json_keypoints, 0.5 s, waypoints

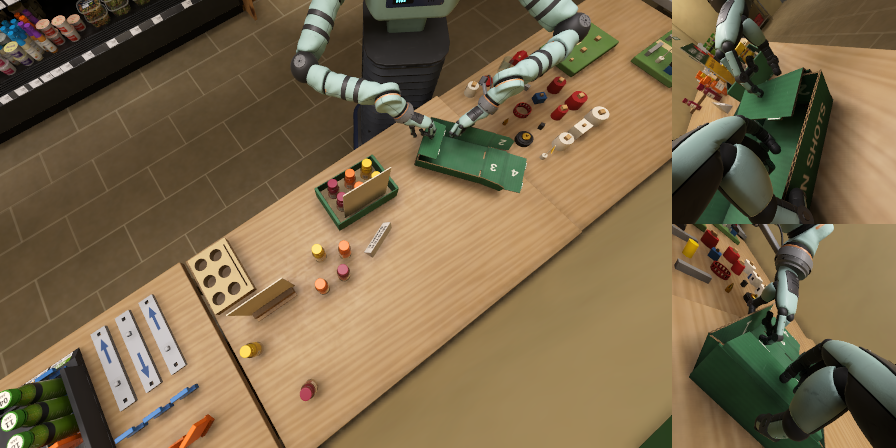R 495 27 73, 7 22 -97, 32 92 24, 26, tips 13 12 104, 13 66 105, 5 37 62. L 468 161 43, 0 0 -100, -54 84 0, 29, tips 13 -11 91, 13 -67 91, 5 -36 63. Base. Camera 1104 -210 956, -32 -6 -95, 0 100 -6
{"right": {"points": [486.5, 0.3, 189.6, 487.9, 6.0, 67.5, 503.0, 48.5, 78.5], "thumb": [12.7, 12.4, 104.2], "index": [12.6, 66.2, 105.0], "middle": [5.3, 36.7, 62.0]}, "left": {"points": [467.4, 160.6, 163.0, 454.5, 181.3, 43.0, 480.6, 140.3, 42.9], "thumb": [13.4, -10.7, 90.5], "index": [13.1, -67.5, 91.2], "middle": [5.0, -36.4, 62.8]}, "base": [0.0, 0.0, 0.000]}

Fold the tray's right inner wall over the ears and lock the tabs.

{"right": {"points": [486.2, 0.7, 183.3, 487.4, 5.9, 61.3, 501.9, 47.1, 71.4], "thumb": [12.7, 12.3, 104.2], "index": [13.2, 62.8, 105.7], "middle": [5.3, 36.3, 62.1]}, "left": {"points": [475.9, 157.8, 163.4, 463.2, 178.4, 43.4, 489.2, 137.6, 43.4], "thumb": [13.2, -10.8, 90.2], "index": [13.1, -67.7, 91.3], "middle": [5.0, -36.4, 62.9]}}
